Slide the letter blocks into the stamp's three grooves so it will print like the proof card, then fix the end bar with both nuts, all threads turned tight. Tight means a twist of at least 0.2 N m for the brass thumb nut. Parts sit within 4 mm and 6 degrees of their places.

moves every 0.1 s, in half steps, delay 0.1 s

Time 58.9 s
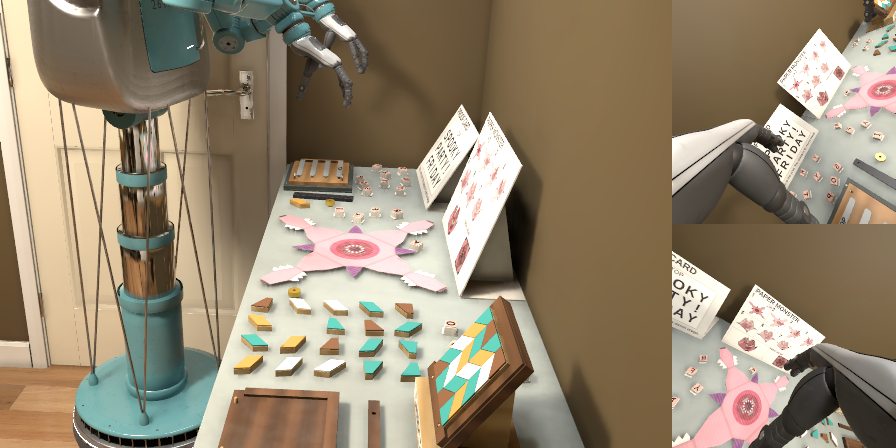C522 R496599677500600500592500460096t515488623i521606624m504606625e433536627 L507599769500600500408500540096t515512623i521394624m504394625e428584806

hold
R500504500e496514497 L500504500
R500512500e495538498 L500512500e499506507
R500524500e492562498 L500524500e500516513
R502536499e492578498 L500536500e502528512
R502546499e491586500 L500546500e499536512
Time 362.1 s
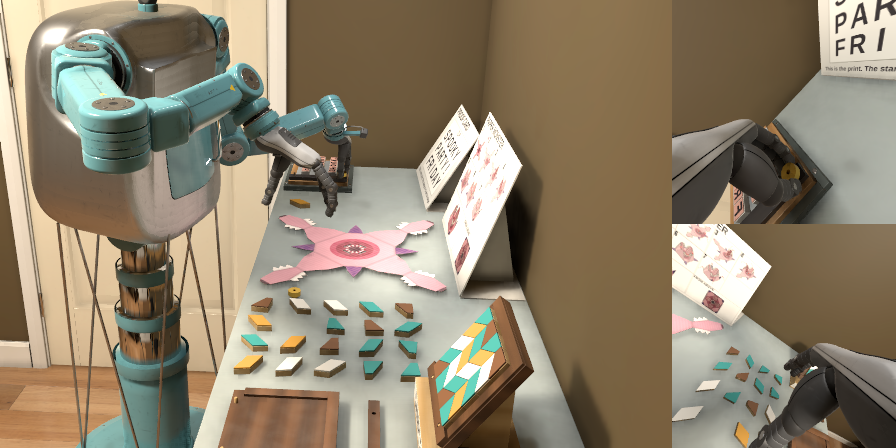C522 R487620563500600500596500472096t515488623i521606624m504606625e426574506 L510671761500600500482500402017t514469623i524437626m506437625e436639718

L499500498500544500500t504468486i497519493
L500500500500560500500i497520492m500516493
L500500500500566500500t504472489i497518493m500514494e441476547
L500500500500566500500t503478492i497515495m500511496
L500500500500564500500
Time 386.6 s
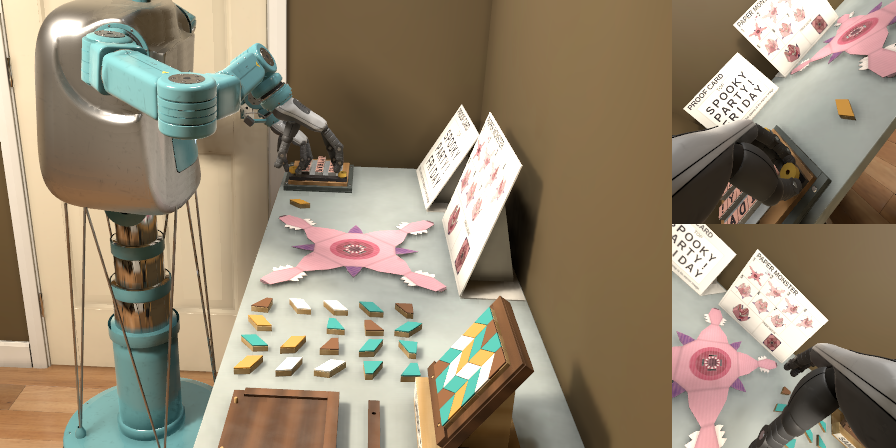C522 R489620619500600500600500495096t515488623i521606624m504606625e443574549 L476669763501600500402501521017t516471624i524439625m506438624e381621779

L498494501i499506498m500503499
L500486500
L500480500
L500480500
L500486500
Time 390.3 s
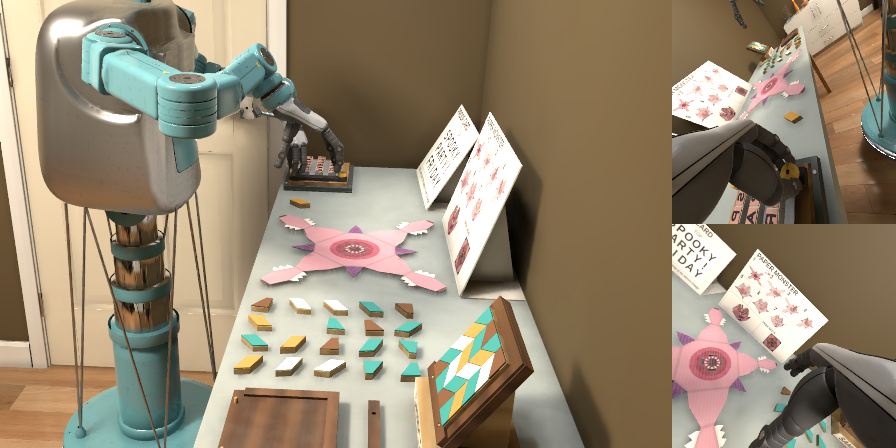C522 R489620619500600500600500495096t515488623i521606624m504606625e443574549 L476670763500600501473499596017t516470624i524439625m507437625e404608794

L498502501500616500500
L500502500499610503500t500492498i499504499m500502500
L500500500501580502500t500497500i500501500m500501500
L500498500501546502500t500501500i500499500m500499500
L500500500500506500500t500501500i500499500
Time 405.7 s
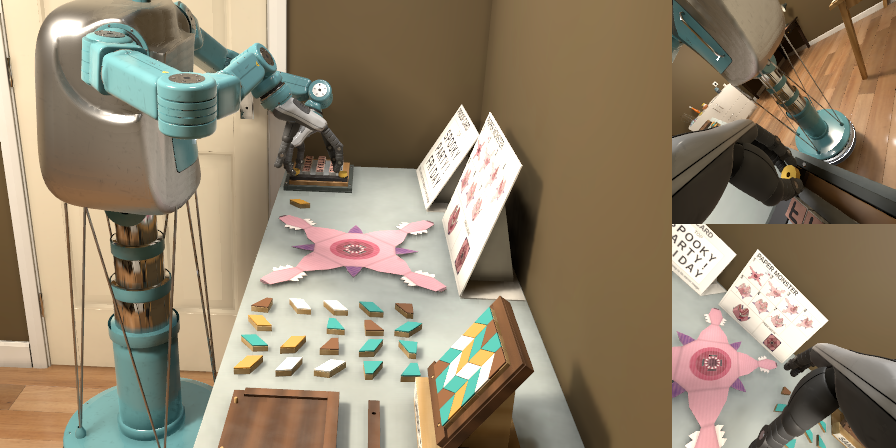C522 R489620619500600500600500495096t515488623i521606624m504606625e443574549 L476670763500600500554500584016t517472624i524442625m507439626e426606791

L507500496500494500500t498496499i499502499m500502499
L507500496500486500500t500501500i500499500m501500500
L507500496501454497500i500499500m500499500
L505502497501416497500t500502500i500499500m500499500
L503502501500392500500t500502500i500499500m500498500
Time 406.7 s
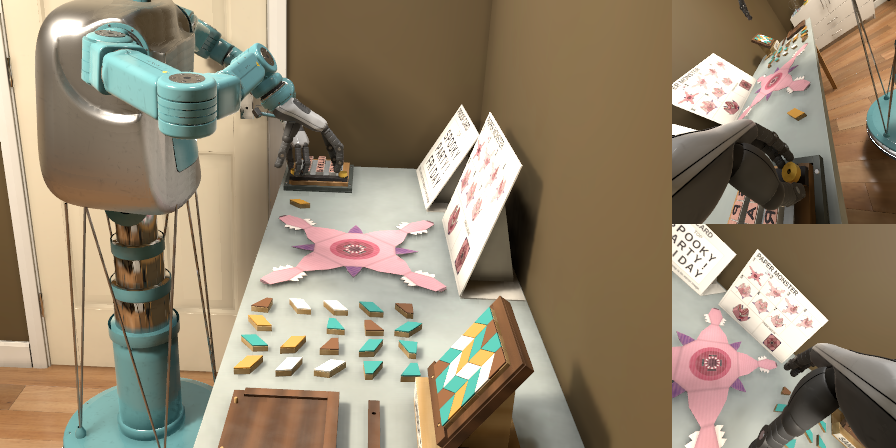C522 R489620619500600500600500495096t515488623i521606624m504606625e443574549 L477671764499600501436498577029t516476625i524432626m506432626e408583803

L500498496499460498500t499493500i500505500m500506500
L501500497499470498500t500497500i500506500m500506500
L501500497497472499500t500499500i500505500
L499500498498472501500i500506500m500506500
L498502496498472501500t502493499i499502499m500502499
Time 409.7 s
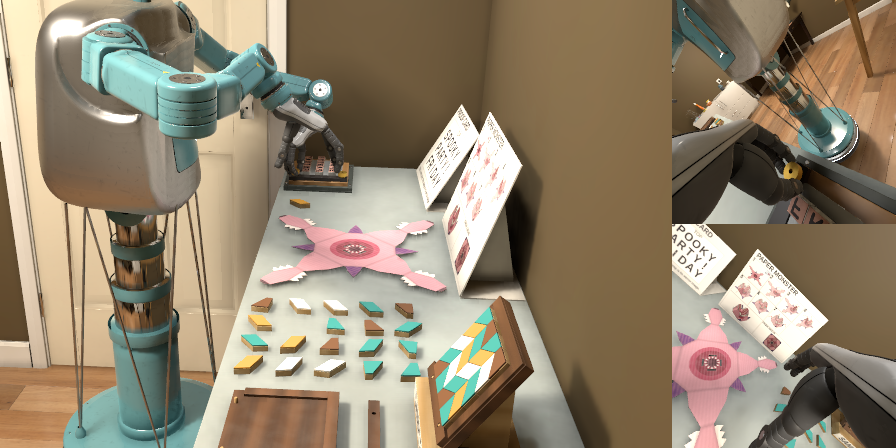C522 R489620619500600500600500495096t515488623i521606624m504606625e443574549 L477670763500600500547500588020t516472625i525435626m506439626e425606791

L498502501500416500500t500503500i500498500m500497500
L498500501500394500500t500504500i499494500m500493500e425450542
L499498503500386500500t500502500i499496500m500494500
L501498502500394500500
L502500499500412500500
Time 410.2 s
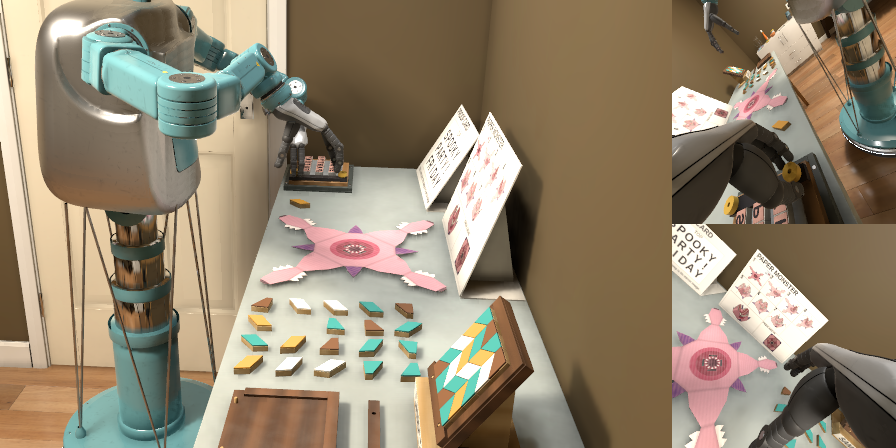C522 R489620619500600500600500495096t515488623i521606624m504606625e443574549 L477670763499600501462499593030t515476625i524431626m506432626e408593801

L502500499499426498500
L500500500499436498500t500495500i500505500m500504500
L499500498499452498500t500493500i500507500m500505500
L501500497499464498500i500507500m500505500
L499500498500470500500t500499500i500507500m500505500
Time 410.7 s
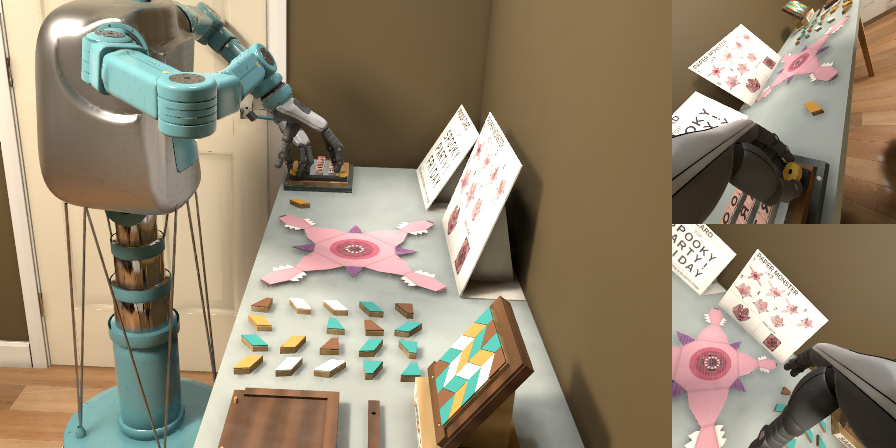C522 R489620619500600500600500495096t515488623i521606624m504606625e443574549 L477670764500600501421499561021t515473625i524436626m506436626e410576804

L499500498498472501500i500502500m500505500
L498500496498472501500i500501499m500505500
L499500498500472500500m500506500
L500500500500470500500t501495499i499505499m500501499
L500500500500470500500t501491498i499506499m500503498
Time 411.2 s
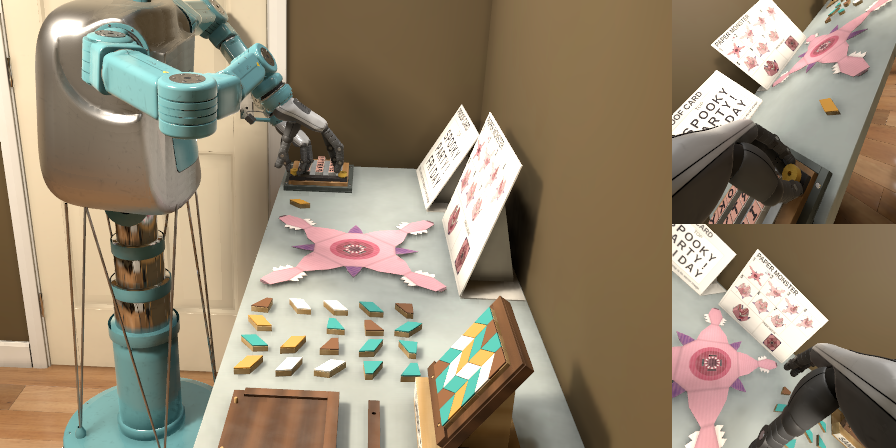C522 R489620619500600500600500495096t515488623i521606624m504606625e443574549 L477670763499600500408499540019t514474625i524438626m506440626e412573804

L500500500500470500500t502487497i499507498m500504497e494508501
L502500499499476498500t503487497i499507498m500506497
L502500499499498498500
L500500500500522500500e506490499
L500500500501532502500e506490499
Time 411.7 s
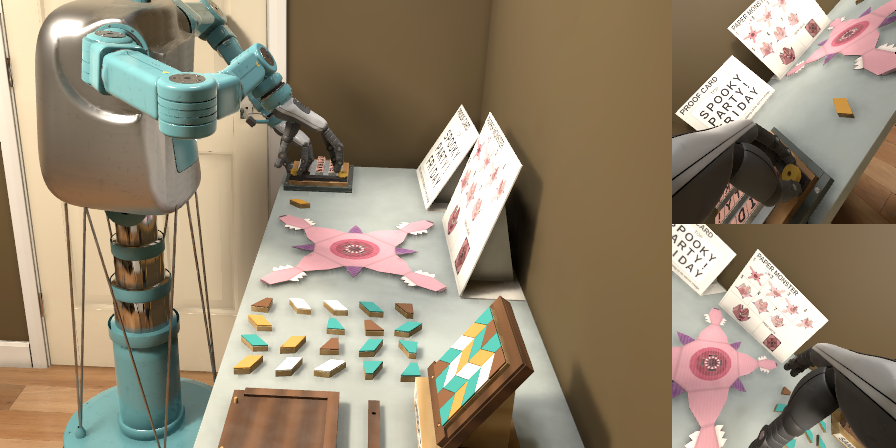C522 R489620619500600500600500495096t515488623i521606624m504606625e443574549 L477670763500600500405500533017t514472625i524440626m506440625e412574804

L500500500500532500500e502498499
L498500501500530500500e498502501
L498500501500528500500e496506500
L500500500500528500500e495512498
L501500502500530500500
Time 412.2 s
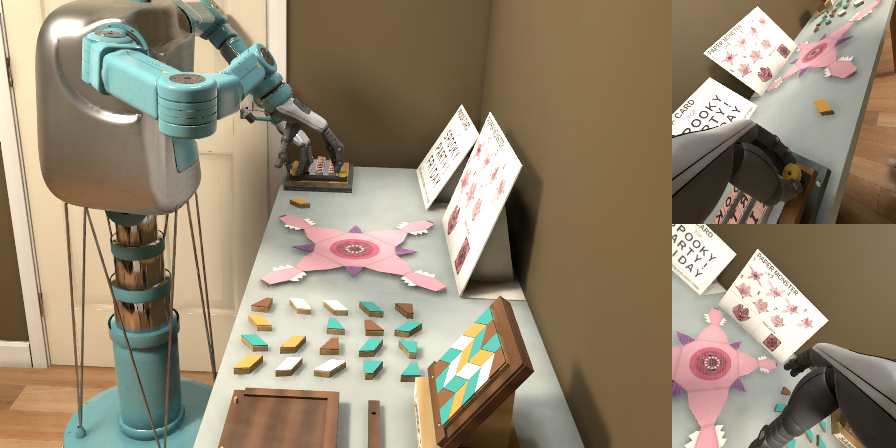C522 R489620619500600500600500495096t515488623i521606624m504606625e443574549 L477670763499600500417499557017t515472625i524439626m506441625e411575804

L501500502502530499500e489520497
L500500500502538499500
L500500500500556500500
L500500500498572501500t500488497m500503499
L500500500500586500500
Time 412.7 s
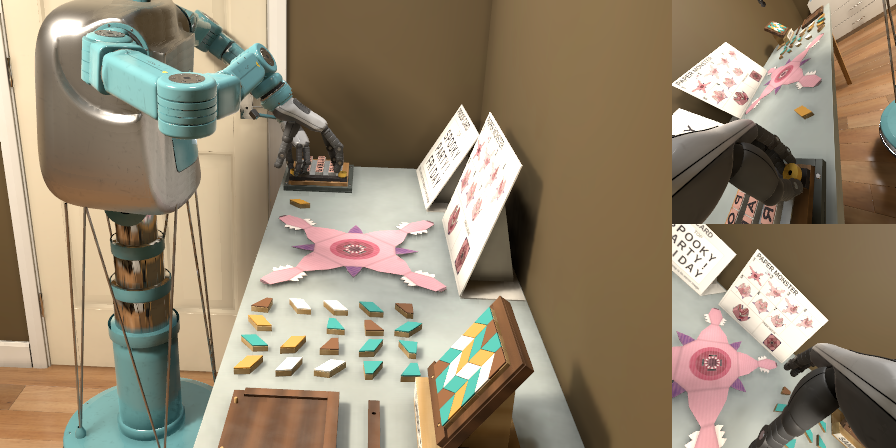C522 R489620619500600500600500495096t515488623i521606624m504606625e443574549 L477670763499600500449500586017t516472625i524439626m506441625e408588802

L500500500502600499500
L501500502502610499500
L501500502500614500500
L502500504501600502500
L502500504503568501500
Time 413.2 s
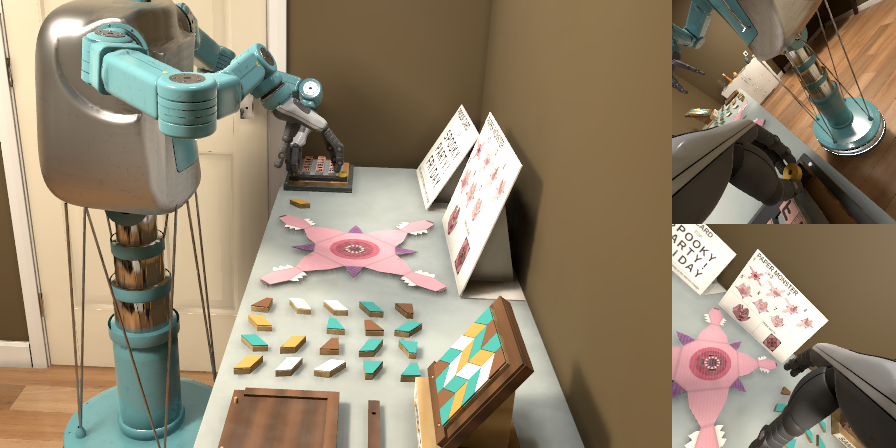C522 R489620619500600500600500495096t515488623i521606624m504606625e443574549 L477670763500600499539501592017t516472625i524439626m506441625e423605792

L502500504504536500500
hold
L502500504502502499500t499489497i498509497
hold
L502500504502500499500
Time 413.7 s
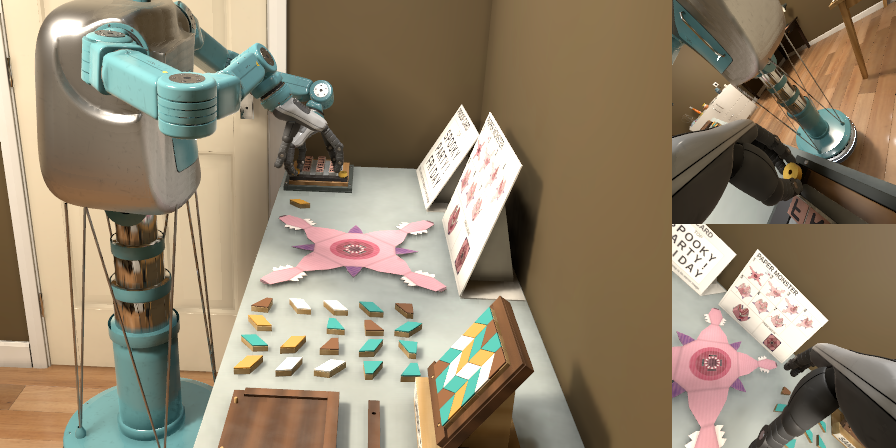C522 R489620619500600500600500495096t515488623i521606624m504606625e443574549 L477670763500600499554501584017t516472625i524438626m506440625e426606790

hold
L501500502502496499500t499494499i499505499m500502499
L501500502502488499500t500499500i500501500m500501500
L501500502502464499500t500501500i500499500m500499500
L501502502502426499500t500501500i500498500m500498500
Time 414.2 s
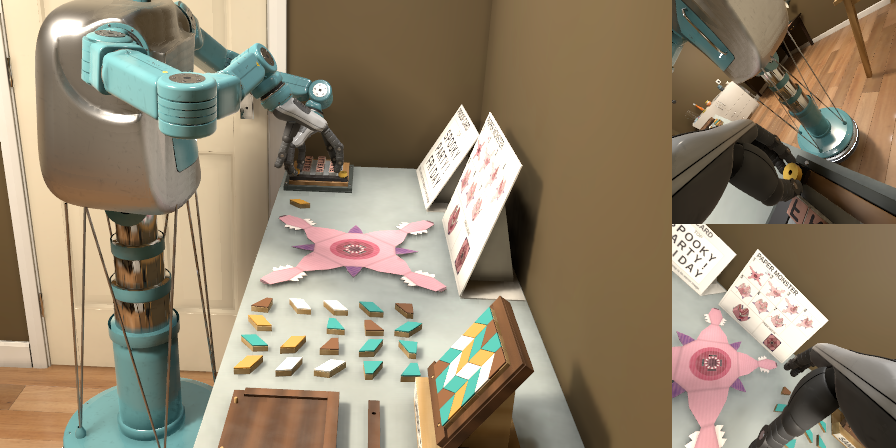C522 R489620619500600500600500495096t515488623i521606624m504606625e443574549 L477670763500600500544500590019t515473625i525437626m507439626e424606792

L498502501500398500500t500502500i500498500m500498500
L498500501500388500500t501502500i500497500m500497500
L499500503500390500500t501505499i500493499m500492499e436422541
L501500502500400500500t500503499i499495499
L500500500500408500500t500495500i499505500m500503500
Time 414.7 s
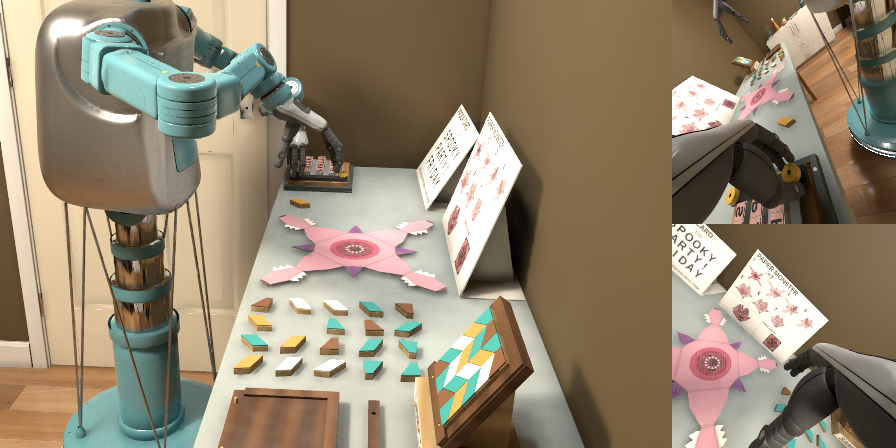C522 R489620619500600500600500495096t515488623i521606624m504606625e443574549 L477671763499600501446498584031t515477624i524431626m507431625e408590801

L499500498499430498500i500506500m500504500
L501500497499454498500i500506499m500505500
L502500499499468498500t500494500i500507499m500505500
L499500498499472498500t500499500i500501500
L499500498500472500500m500505500
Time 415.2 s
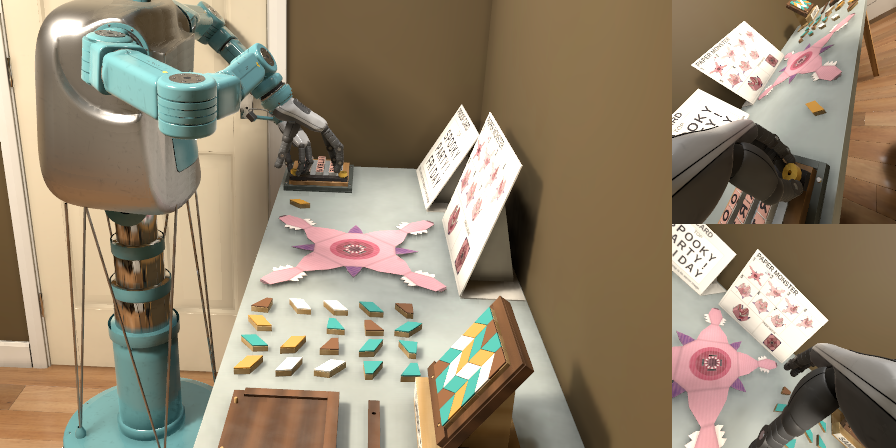C522 R489620619500600500600500495096t515488623i521606624m504606625e443574549 L477670763500600501420500560019t515473625i524438626m507439626e411576804

L499500498500472500500t501495499i499503500m500501500
L499500498498472501500t502490498i499505499m500502499
L499500498498470501500t502486497i499506498m499504498e504494500
L500500500500462500500t503485496i499506498m499506497
L500500500500458500500e496510500
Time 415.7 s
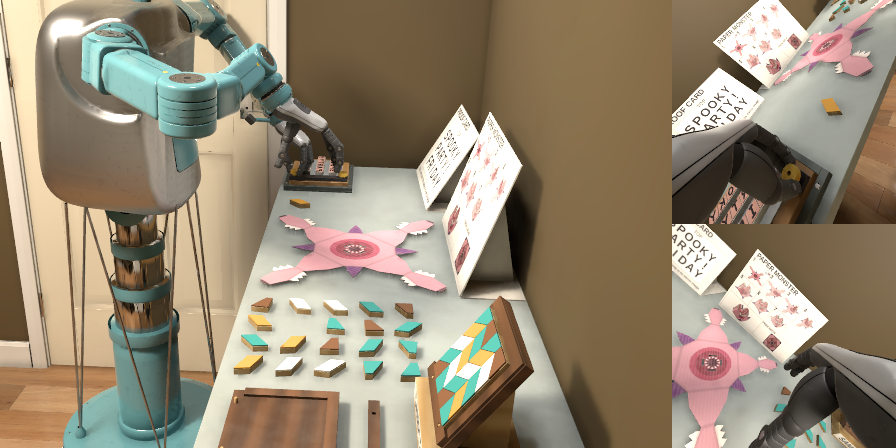C522 R489620619500600500600500495096t515488623i521606624m504606625e443574549 L477671763499600500406499535017t513471625i524439626m506439626e412574804

L502500499499482498500t504487497
L502500499500514500500i499507498
L500500500500530500500e504492500
L500500500500532500500e502496499
L499500498500530500500e498502501
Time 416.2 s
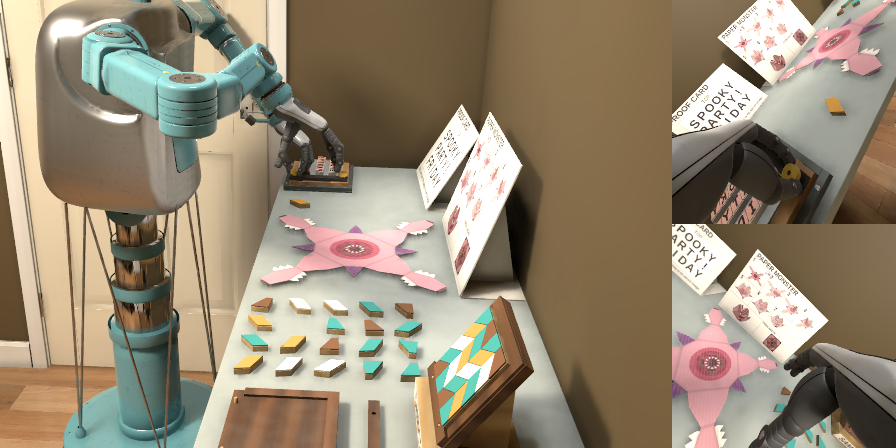C522 R489620619500600500600500495096t515488623i521606624m504606625e443574549 L477671763499600500410499543017t515471625i524439626m506440625e412574804

L500500500500528500500e496508500
L500500500500530500500
L500500500502530499500e492514498
L500500500502530499500
L500500500500536500500
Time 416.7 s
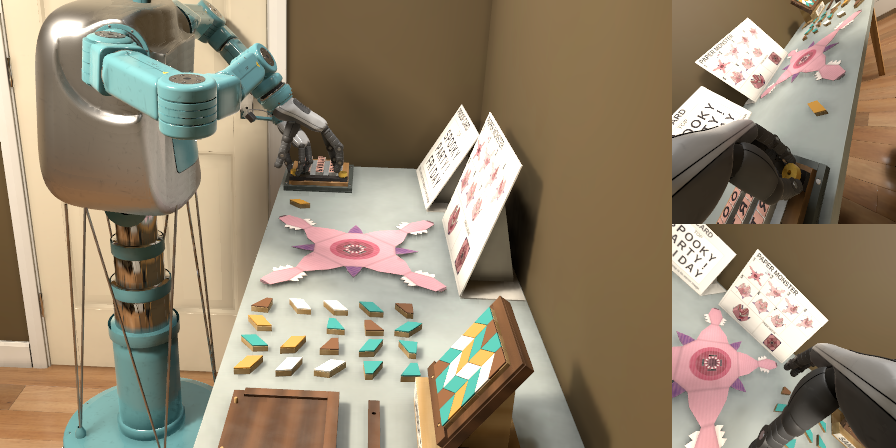C522 R489620619500600500600500495096t515488623i521606624m504606625e443575549 L477671763500600501424499565017t516471625i524438626m506440625e410577804

L500500500500554500500
L500500500500570500500t500487496m500503498
L500500500500584500500
L500500500500598500500
L500500500500610500500
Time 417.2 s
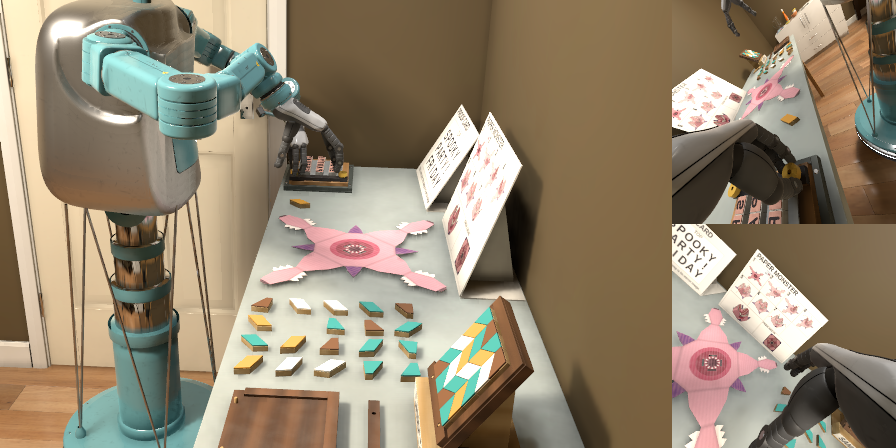C522 R489620619500600500600500495096t515488623i521606624m504606625e443575549 L477671763500600500480500598017t516471625i524438626m506440625e410597799

L500500500500614500500t499488497
L501500502503602501500t499493498i499505498m500502499
L501498502503572501500t500499500i500501500m500501500
L501498502503534501500t500501500i500499500m500499500
L501500502502496499500t500501500i500499500m500498500
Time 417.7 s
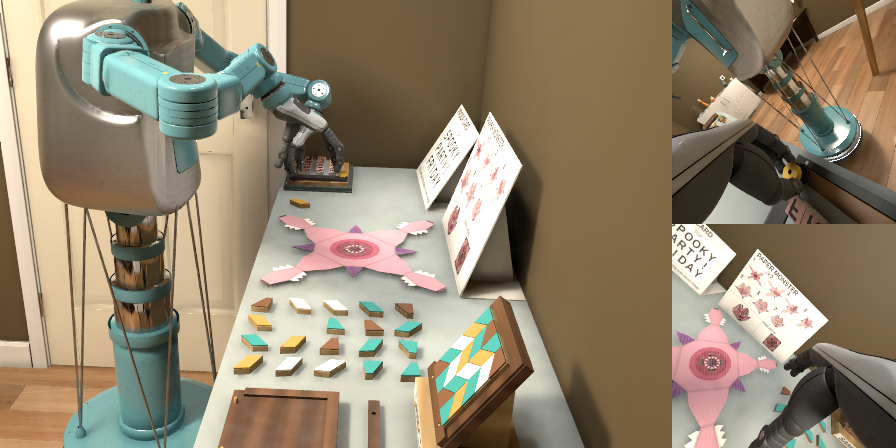C522 R489620619500600500600500495096t515488623i521606624m504606625e443575549 L477670763500600499551501586019t516472625i525436626m506439625e426607791

L499502503502460499500t500502500i500498500m500497500
L499502503503422501500t500503500i500498500m500497500e445468532
L499502503501396502500t500504499i499494499m500494500
L499500503500388500500t499503499i499496499
L498500501499392498500t499500500
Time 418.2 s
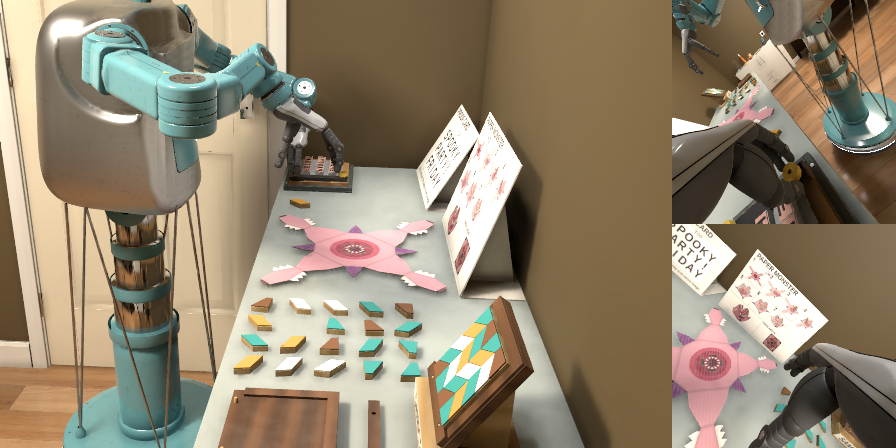C522 R489620619500600500600500495096t515488623i521606624m504606625e443574549 L477671763499600501484499599029t516476624i524431625m506433625e412598798

L500498500499410498500
L500500500500424500500
L503500501502432499500t500497500i500502500m501501501
L502500499499448498500t500494500i500505500m501504501
L499500498499462498500t500494500
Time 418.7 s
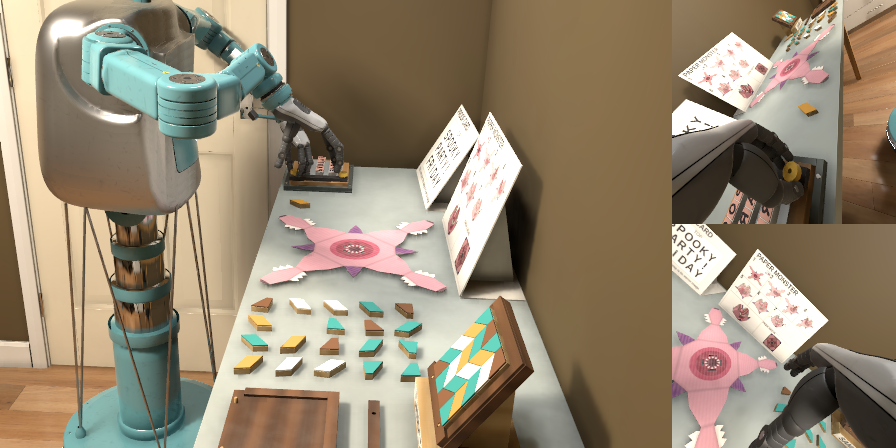C522 R489620619500600500600500495096t515488623i521606624m504606625e443574549 L477671763499600501425499567025t515473625i524433625m507433626e410578804

L499500498500470500500t500499500i500505500m500506500
L498500496498472501500i500505500m500506500
L501500497497470499500i500501500m500506500
L500500500500470500500t501495499i500501500m500501499
L500500500500470500500t501490498i499502499m499502498
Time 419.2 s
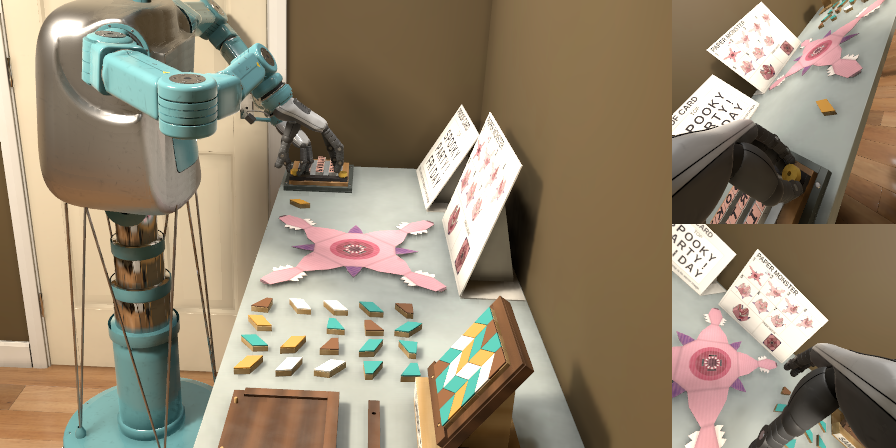C522 R489620619500600500600500495096t515488623i521606624m504606625e443574549 L477671763499600500410499545020t515473625i524437626m507438626e412574804

L500500500500470500500t501487497i499504499m499504497
L502500499499470498500t502488497i499505498m499506497
L502498499499476498500m500506498
L502498499500500500500t503488497
L502500499500522500500
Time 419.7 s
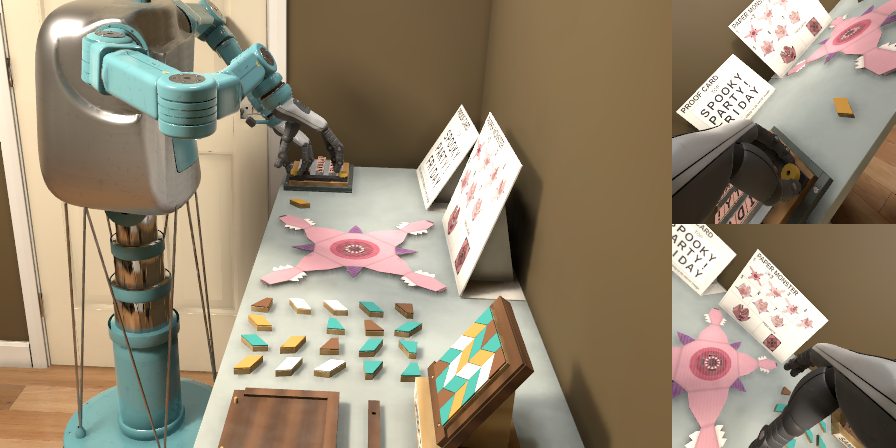C522 R489620619500600500600500495096t515488623i521606624m504606625e443574549 L477671763500600500404500528018t514471624i524438625m506439625e411575804

L500498500500532500500
L500498500500532500500e504494500
L500500500500530500500e494508501
L502498499500528500500e493512499
L502500499500530500500
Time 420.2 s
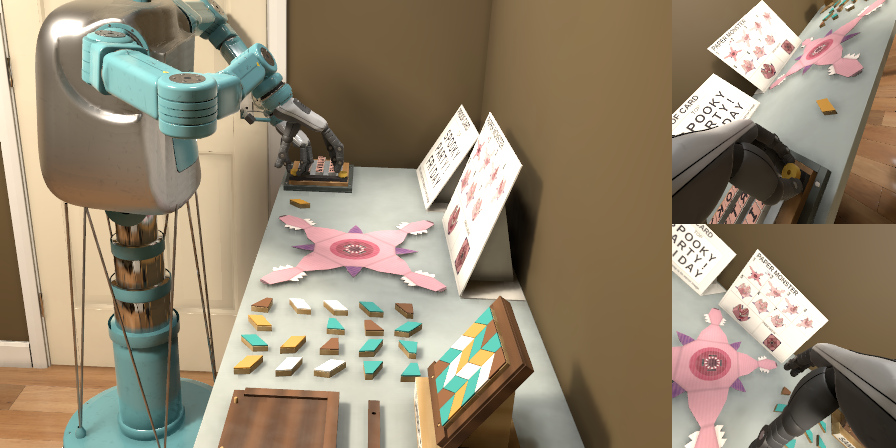C522 R489620619500600500600500495096t515488623i521606624m504606625e443574549 L477671763499600500415499552018t516471624i524437625m506439625e411574804

L502500499500530500500t499489497e494516497
L500498500500530500500t498490497m500503498
L500500500502538499500t499488497m500504498
L500500500500556500500t499489497
L501498502500572500500
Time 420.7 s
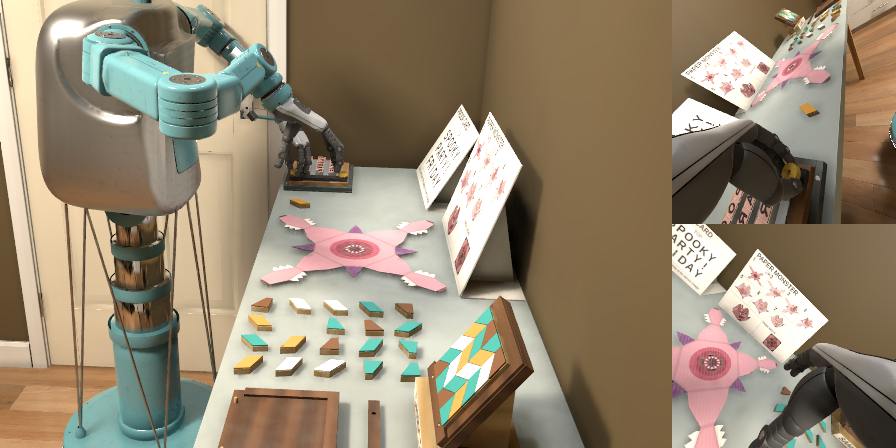C522 R489620619500600500600500495096t515488623i521606624m504606625e443574549 L477671763499600501438499578018t516471624i524437625m506439625e408584803

L500498500500584500500
L500500500500598500500t498489497
L500500500500610500500
L503498501500616500500
L503498501501600502500
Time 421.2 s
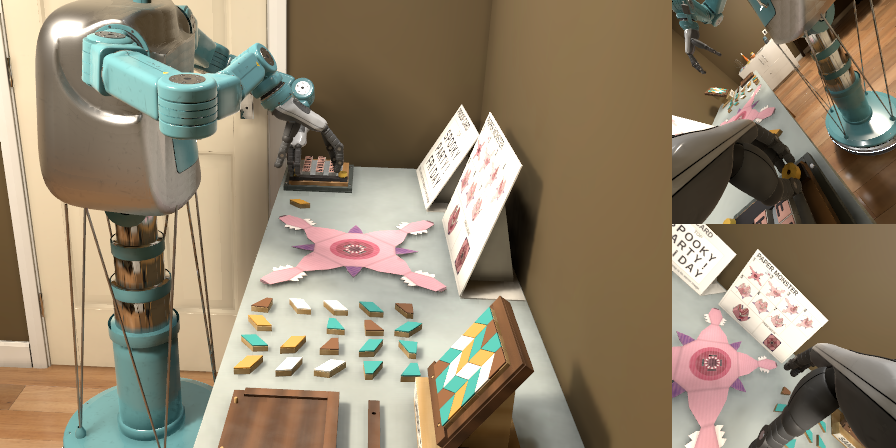C522 R489620619500600500600500495096t515488623i521606624m504606625e443575549 L477671763501600499523501597018t515471624i524437625m506439625e419604794

L503498501503568501500
L501498502503536501500
L501498502503514501500
hold
hold
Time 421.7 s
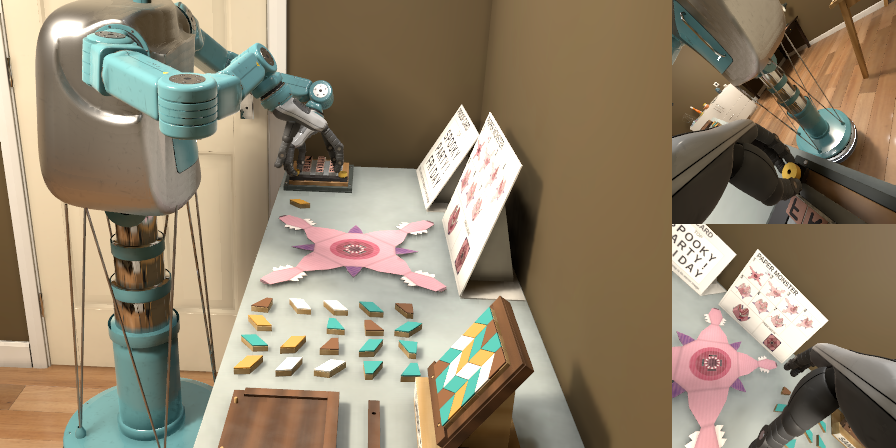C522 R489620619500600500600500495096t515488623i521606624m504606625e443575549 L477671763500600499554500584018t515470624i524437625m506439625e426607790

L501498502502492499500t499494498i500503499m500503499
L501498502502478499500t500499500i500501500m500501500
L498500501502442499500t500501500i500499500m500499500
L498500501501406502500t500502500i500498500m500498500e433462536
L496500502501390502500t500502500i500497500m500497500
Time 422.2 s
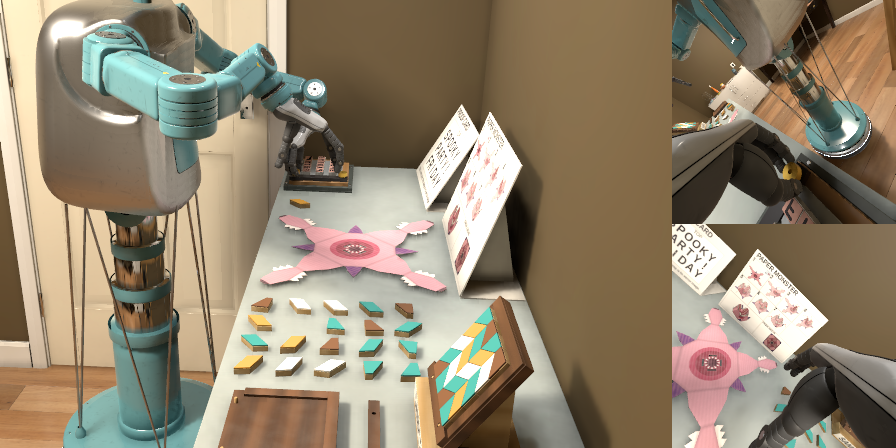C522 R489620619500600500600500495096t515488623i521606624m504606625e443574549 L477671763500600500517500598021t514473625i524436625m506437625e418603795

L497500504500388500500t501502500i500497500m500497500
L499502503500394500500t501503500m500497500
L501502502500402500500t500502500e479402532
L500500500501420497500t500493500i500504500m500505500
L501498497499448498500t500494500
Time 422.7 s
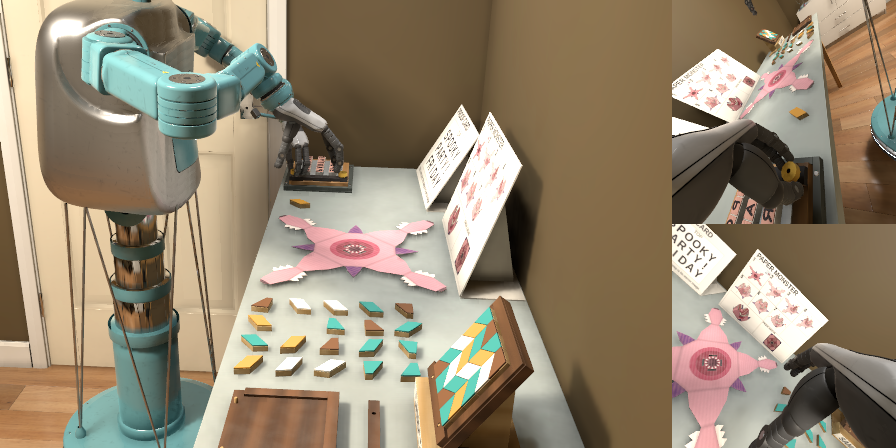C522 R489620619500600500600500495096t515488623i521606624m504606625e443574549 L477671764499600501433499574025t515474625i524434625m506435626e409581803

L501500497497466499500t500494500i500505500m500506500
L500502500500472500500t500499499i500505500m500500499
L497502499500474500500t500497499i499500500m500502499
L497500499500472500500t501493498i499501499m500504498
L497500499500472500500t502490498i499502499m500506498
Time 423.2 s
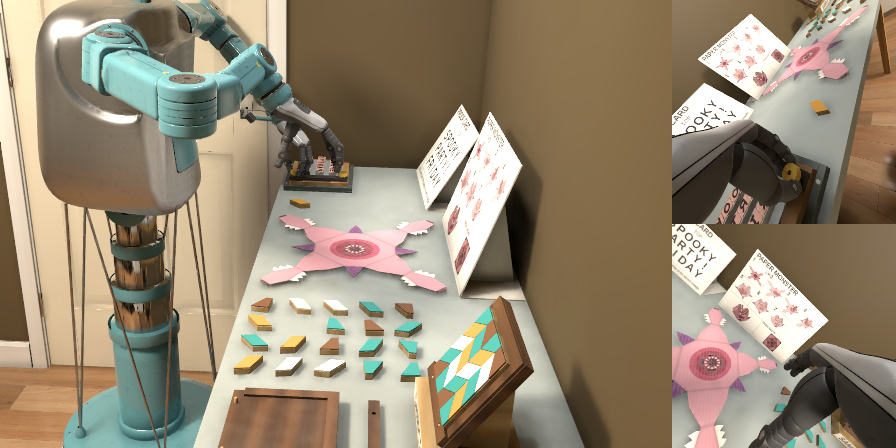C522 R489620619500600500600500495096t515488623i521606624m504606625e443574549 L477671763500600501416499554019t514471624i524437625m507437626e412574804

L499500498500472500500i499503499
L500500500500470500500t502491498i499504499m499507498
L500500500500460500500t503490498i499505499
L502500499500464500500t503489497m499508497
L500500500500492500500m500507497
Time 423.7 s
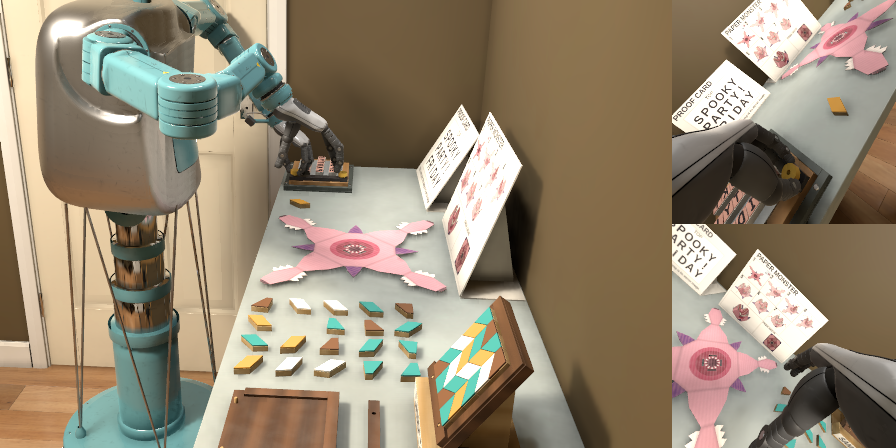C522 R489620619500600500600500495096t515488623i521606624m504606625e443574549 L477671763499600500404499527018t514470624i524438625m506438626e412574804

L500500500500520500500t502489497
L500500500500530500500
L499500498498530501500
L499500498500530500500t500490498m500506498
L500500500500528500500t500492498i500503499m500505498
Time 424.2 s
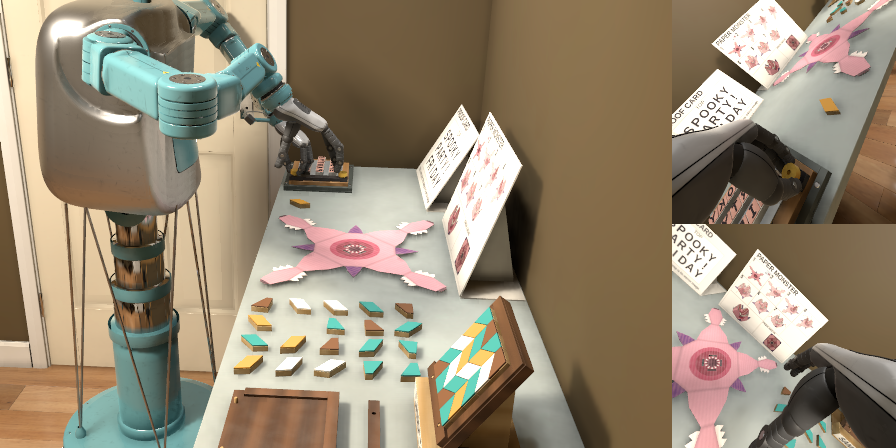C522 R489620619500600500600500495096t515488623i521606624m504606625e443574549 L477671763500600500412499548018t515471624i524437625m506438626e412573804

L500500500500528500500t500491498i499504499
L500500500500528500500t500492498i499503499
L500500500500528500500
L500500500500536500500e480540497
L500500500500554500500
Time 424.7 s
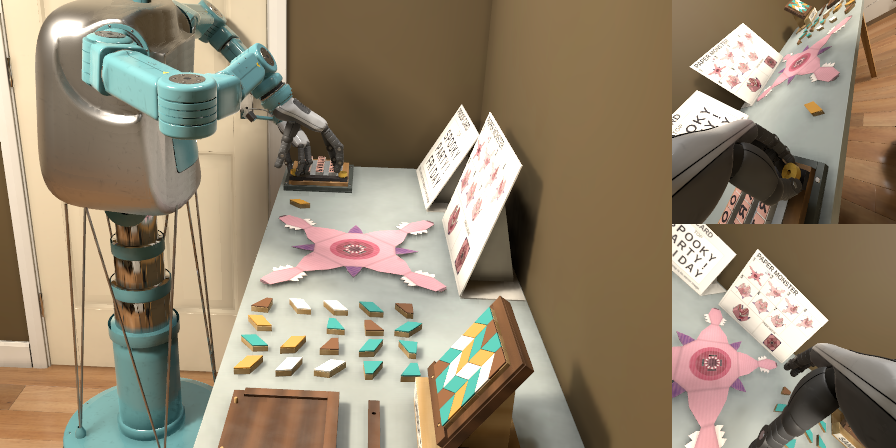C522 R489620619500600500600500495096t515488623i521606624m504606625e443574549 L477671763499600501428499570018t516471625i523437625m506438625e410579804

L498500501500570500500t499491498i500504499
L500500500500584500500t499490497
L500500500500598500500t499489497i499505498m500506498
L499500498500610500500
L500500500500616500500
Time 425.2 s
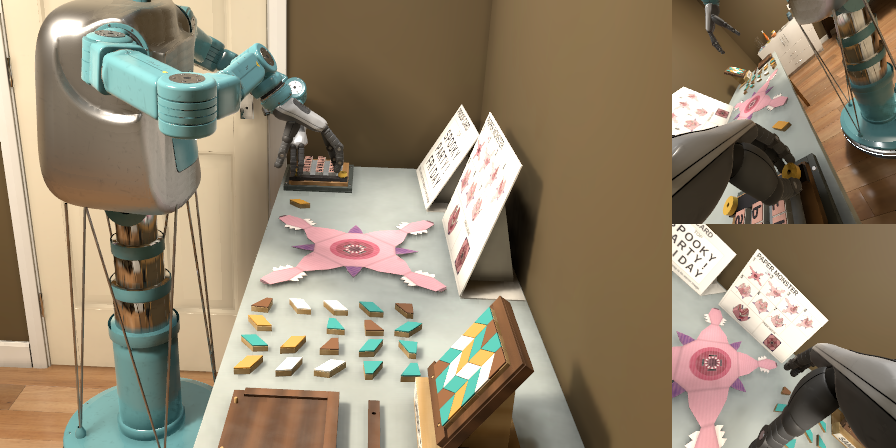C522 R489620619500600500600500495096t515488623i521606624m504606625e443574549 L477671763500600500500500600017t515471624i524437625m506438626e414601797

L500500500502602499500t500494499i500503500m500503499
L501498502503570501500t500499500i500501500m500501500
L499500503503534501500t500501500i500499500m500499500
L499500503503496501500t499501500i500498500m500498500
L498500501503460501500t499502500i500498500m500498500
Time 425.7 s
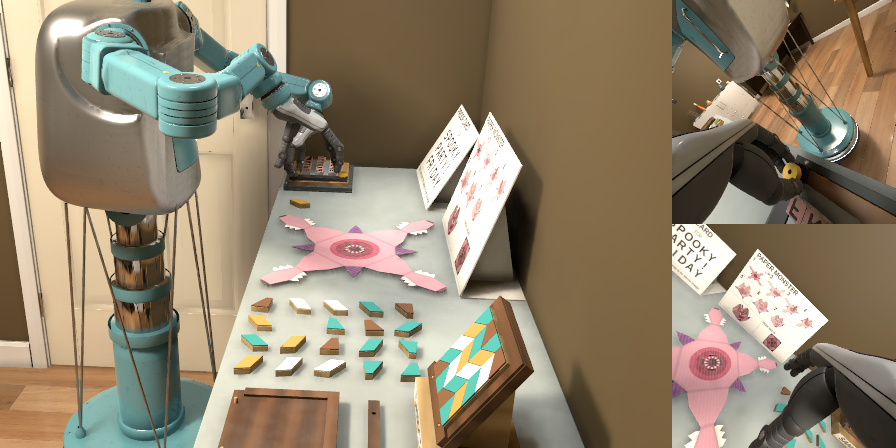C522 R489620619500600500600500495096t515488623i521606624m504606625e443574549 L477670763500600500548500588021t516472625i524435625m506437626e425606791

L498502501502422499500t499502500i500498500m500497500
L498502501500398500500t500504500i500497500m500496500
L499500503500388500500t500502500m500495500e426434544
L501498502500392500500
L502498499499410498500i500499500m500498499
